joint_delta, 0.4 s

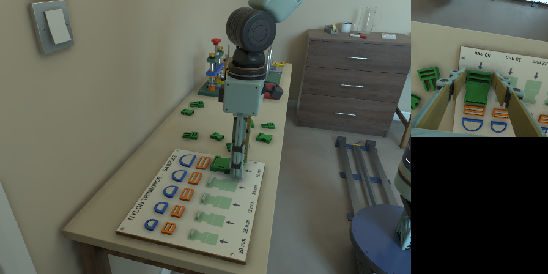R joints -35 43 95 0 41 34, 708 469 37, 1 0 -100, -1 100 0, 65. Torso joints 20. Camera 605 1148 484, 24 -84 -48, -96 -28 1

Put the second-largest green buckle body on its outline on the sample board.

R502486496500518498500
